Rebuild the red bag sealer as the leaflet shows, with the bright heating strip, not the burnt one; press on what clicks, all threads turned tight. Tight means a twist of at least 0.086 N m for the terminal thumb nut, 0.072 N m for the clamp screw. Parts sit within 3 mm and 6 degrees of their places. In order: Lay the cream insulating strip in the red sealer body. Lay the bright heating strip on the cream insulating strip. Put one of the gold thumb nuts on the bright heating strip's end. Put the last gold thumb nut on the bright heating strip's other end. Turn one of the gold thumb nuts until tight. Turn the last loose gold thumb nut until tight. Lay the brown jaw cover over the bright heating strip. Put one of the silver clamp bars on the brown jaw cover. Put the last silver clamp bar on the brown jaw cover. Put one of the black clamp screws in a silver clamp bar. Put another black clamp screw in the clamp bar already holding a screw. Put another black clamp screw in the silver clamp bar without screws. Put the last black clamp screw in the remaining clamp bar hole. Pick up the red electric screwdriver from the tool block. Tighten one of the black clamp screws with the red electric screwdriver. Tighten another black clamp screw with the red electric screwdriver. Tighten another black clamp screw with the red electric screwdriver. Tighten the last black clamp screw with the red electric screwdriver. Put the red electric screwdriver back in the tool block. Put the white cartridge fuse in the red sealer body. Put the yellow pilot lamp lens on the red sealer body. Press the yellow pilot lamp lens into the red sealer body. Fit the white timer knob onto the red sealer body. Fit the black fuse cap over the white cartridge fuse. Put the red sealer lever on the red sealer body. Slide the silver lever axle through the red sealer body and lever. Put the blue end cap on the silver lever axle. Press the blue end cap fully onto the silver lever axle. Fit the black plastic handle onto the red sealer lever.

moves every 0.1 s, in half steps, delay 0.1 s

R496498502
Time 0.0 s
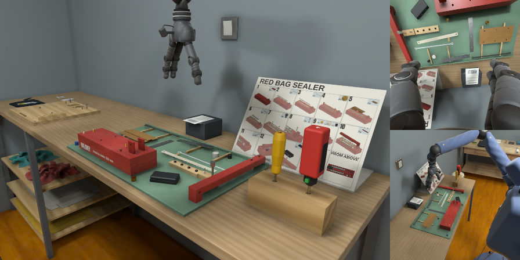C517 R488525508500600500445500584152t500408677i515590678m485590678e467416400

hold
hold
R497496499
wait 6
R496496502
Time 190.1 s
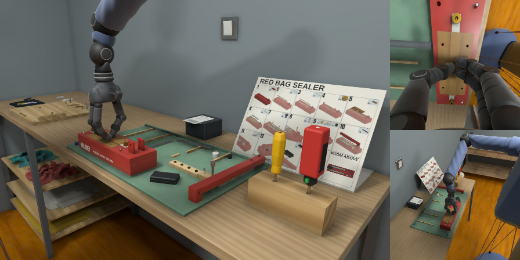C517 R425572493501600500429501430006t500485676i515514678m485514678e490437423

hold
R498492501
R498484501
R498470501
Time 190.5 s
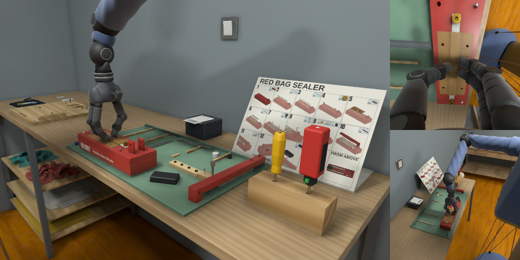C517 R426571493501600500429501430012t500482677i515516678m485517678e490436422

R496464502
R498474501
R498490501
hold
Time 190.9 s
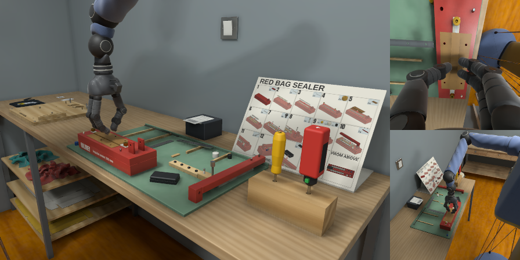C517 R426566493501600500429501430012t500482677i515516678m485517678e491433422

hold
hold
R517502514500526500500
R541506528500552500500e504514485
R558510535500570500500e505516482
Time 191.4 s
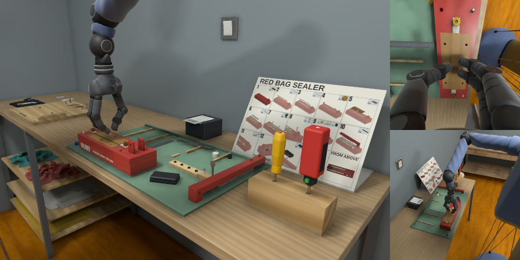C517 R428567495501600500420500440012t500482677i515516678m485517678e491435421

R566512540502580499500
R567514542502584499500
R568514544500586500500
R568514544499584498500e497530497
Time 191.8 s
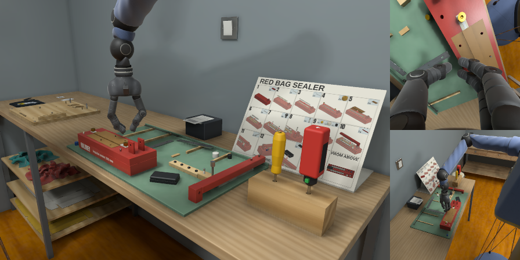C517 R443570504500600500400500496012t500482677i515516678m485517678e491441418

R565520541501584497500e494534501
R556532536501582497500e492540501
R543542527501574497500
R522544514501552497500
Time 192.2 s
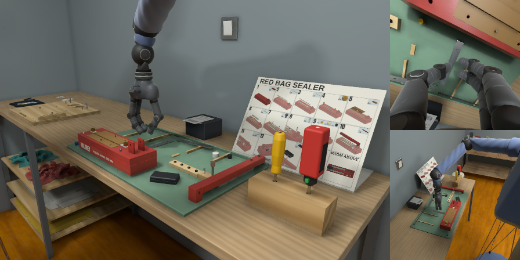C517 R457576512499600500417500556012t500482677i515516678m485517678e489449419

R504540505501530497500
R496522500
R495506498502502499500
hold
